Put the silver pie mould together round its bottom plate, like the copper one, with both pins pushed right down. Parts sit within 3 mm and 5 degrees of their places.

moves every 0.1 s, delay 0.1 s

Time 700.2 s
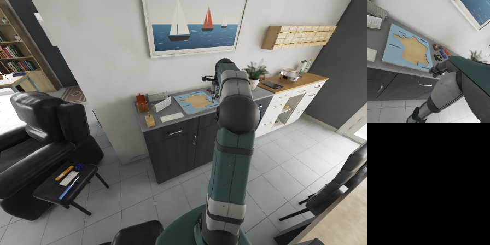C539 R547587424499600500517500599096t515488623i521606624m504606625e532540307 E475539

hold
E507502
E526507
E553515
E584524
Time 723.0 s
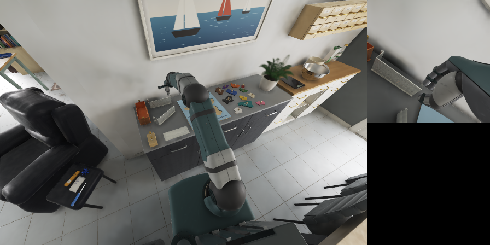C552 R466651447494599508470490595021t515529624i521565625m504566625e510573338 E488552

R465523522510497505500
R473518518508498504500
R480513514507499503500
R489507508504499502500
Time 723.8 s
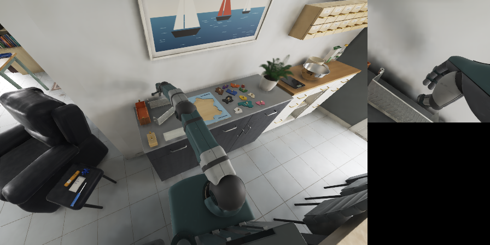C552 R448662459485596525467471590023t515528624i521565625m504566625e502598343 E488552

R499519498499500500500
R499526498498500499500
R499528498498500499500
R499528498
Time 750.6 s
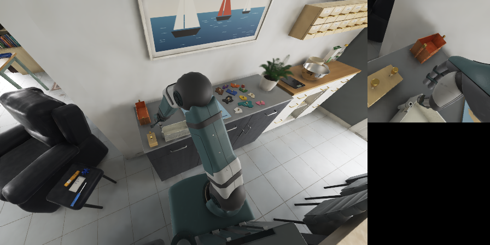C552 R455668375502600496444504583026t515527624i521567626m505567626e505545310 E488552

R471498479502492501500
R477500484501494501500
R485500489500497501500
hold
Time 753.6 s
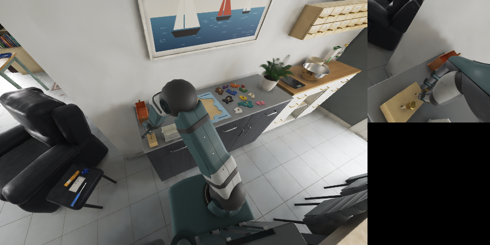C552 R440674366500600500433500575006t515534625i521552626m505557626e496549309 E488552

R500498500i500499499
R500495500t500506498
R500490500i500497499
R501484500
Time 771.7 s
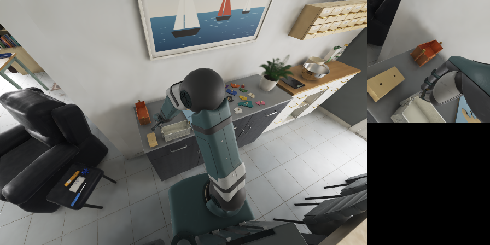C552 R460660370500600500444500583003t516536624i521552625m504557626e510539303 E488552

Rt500496500i500505500m500504500
R500501500
Rt500499500i500504500m500503500
Ri500503501m500501500
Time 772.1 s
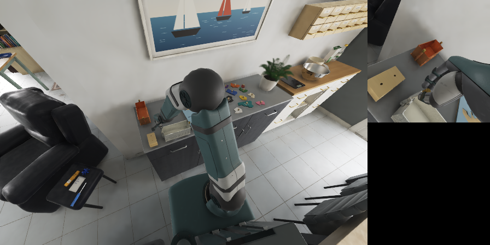C552 R460661370500600500444500583012t515532624i521557624m504560626e510539304 E488552

R500498500i500503501
R500489500
R500481500i500501500
R500486500
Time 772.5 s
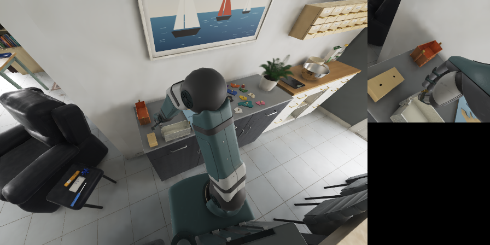C552 R460658370500600500444500583014t516532624i521560625m504561626e511538302 E488552

R500495500
hold
hold
R501501503t500504500i500496500m500494500
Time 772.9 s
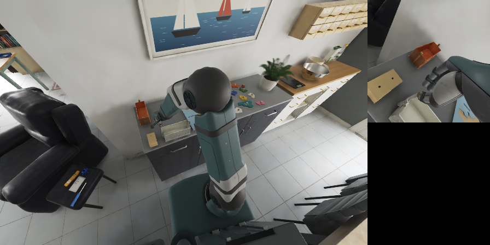C552 R460655370500600500444500583014t516532624i521561625m504561626e512537300 E488552

R501502506500501500500
R501502505t500504500i500495500m500494499
R501502502t500504500i500495500m500494499
R501504499t499504500i500495500m500495500
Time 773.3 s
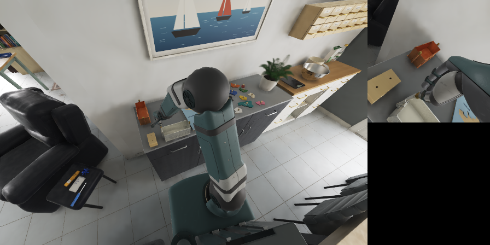C552 R460656372500600500444500583005t516536624i521556625m504555625e512537301 E488552

R500507499t499504500i500495500m500496500
R500511499t500504500i500496500
R501514499t500501499i500498499
R501516499t501504498i500496498m500499499
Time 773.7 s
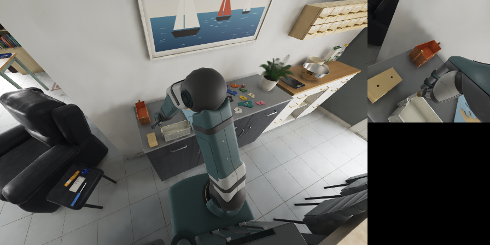C552 R460659372500600500444500583000t515541624i521552626m504551625e511538303 E488552

R501516498
R501516499
R500516499
R500516500
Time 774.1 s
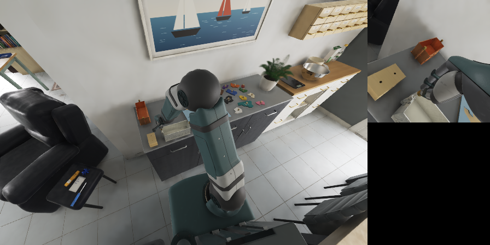C552 R460665371500600500444500583000t515542623i521551625m504551625e509541306 E488552

R500516500
R500514500
R500511500
R500509500
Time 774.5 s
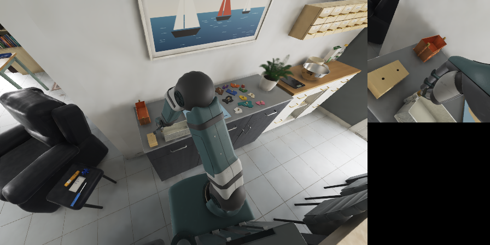C552 R460671371500600500444500583000t515542623i521551625m504551625e506544310 E488552

R500508500
hold
Rt501504499i499496498m500498499
Rt501505499i499495498
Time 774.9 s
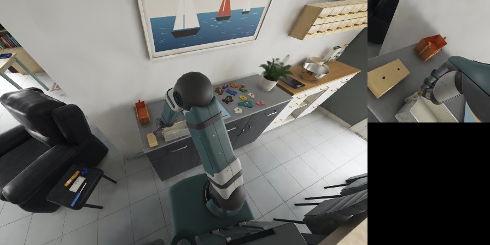C552 R460672371500600500444500583000t515542623i521552625m504551625e505545311 E488552

R500506500t501506499m500497499
R500505500t501506498m500498499
R500498500t501498500i500502500m500505500
R502489501500500500500t500484501i500515501m500516501
R513480503503502502500t500474502i501528502m500521501
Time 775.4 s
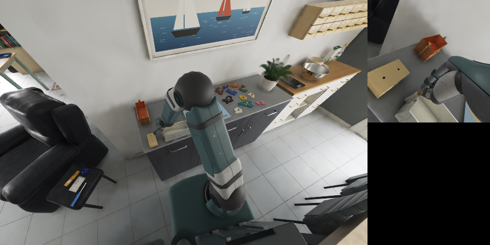C552 R461671371500600500444500583000t515542623i521553625m504553625e506544310 E488552

R527475503506505504500i500522500m500522500
R539473505509508506500i500513499
R546472507511510506500
R546474507511510505500
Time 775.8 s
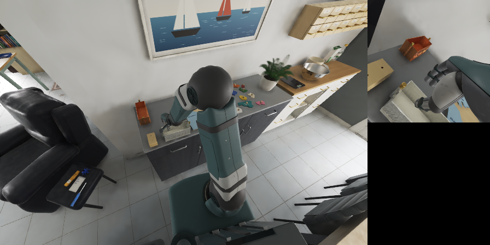C552 R473660373494599511453487587044t515518625i521577626m504576625e514538304 E488552

R541478506510509504500
R533483505508507503500
R524488504506506502500
R514494503503503501500
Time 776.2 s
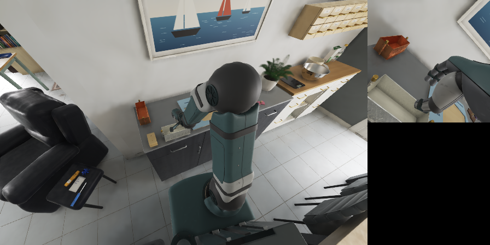C552 R488650376490596525465473590046t515516625i521577625m504577625e523532296 E488552

hold
hold
R501500500500500500500
hold
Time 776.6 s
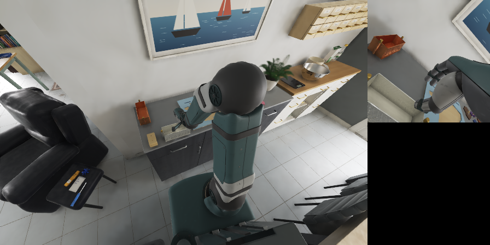C552 R491650376490596527467471590046t515516625i521577625m504577625e525532295 E488552

R500500500
hold
hold
hold
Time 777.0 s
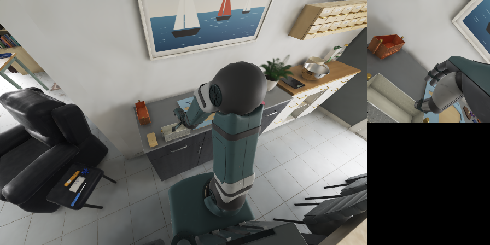C552 R491649376490596527467471590046t515516625i521577625m504577625e525532295 E488552

hold
hold
hold
hold
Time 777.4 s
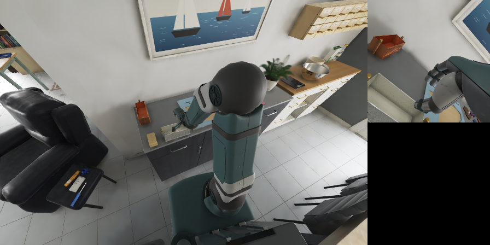C552 R491649376490596527467471590046t515516625i521577625m504577625e525532295 E488552

hold
hold
hold
hold
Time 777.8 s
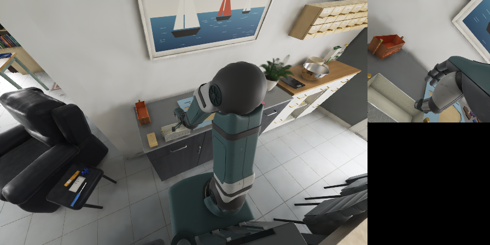C552 R491649376490596527467471590046t515516625i521577625m504577625e525532295 E488552

done
